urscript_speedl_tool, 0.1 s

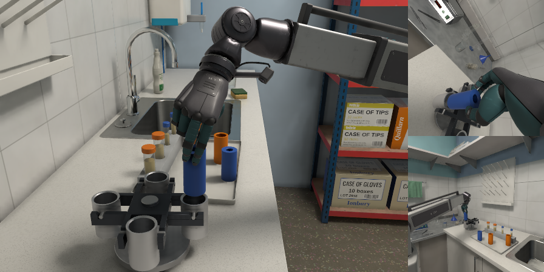R -17 253 572, -30 95 8, -22 1 -97, 34, tips 15 21 122, 24 71 123, 6 71 123, -8 28 65, -17 31 56. Base. Camera 465, 0 37 93, 100 0 0

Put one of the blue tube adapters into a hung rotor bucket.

speedl(in_tool([0.000, 0.000, 0.000, 0.00, 0.00, 0.00]), a=5)
rq_move(202)
set_thumb([0.000, 0.000, 0.000])
set_index([0.000, 0.000, 0.000])
set_middle([0.000, 0.000, 0.000])
set_ring([0.000, 0.000, 0.000])
set_little([0.000, 0.000, 0.000])
set_base([0.000, 0.000, 0.00])
